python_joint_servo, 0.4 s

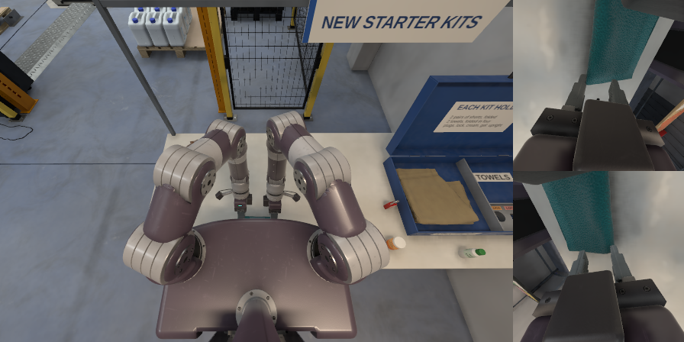R joints -21 70 23 93 28 21 -97, 250 -74 861, -45 1 -89, 89 0 -45, 44. L joints -23 60 44 75 22 27 -90, 260 64 859, -44 0 -90, -90 1 44, 44. Torso joints 900. Base. Head 0 62. Camera 7 0 1757, 47 0 -88, 0 -100 0
right.servo_j([-0.375, 1.220, 0.407, 1.626, 0.495, 0.362, -1.696])
right.gripper.move(0.044)
left.servo_j([-0.401, 1.044, 0.775, 1.309, 0.384, 0.464, -1.563])
left.gripper.move(0.044)
torso.move(0.900)
base.move(0.000, 0.000, 0.000)
head.move(-0.001, 1.084)

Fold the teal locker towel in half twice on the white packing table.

right.servo_j([-0.391, 1.192, 0.433, 1.648, 0.534, 0.309, -1.719])
left.servo_j([-0.411, 1.035, 0.749, 1.378, 0.424, 0.394, -1.596])
torso.move(0.904)
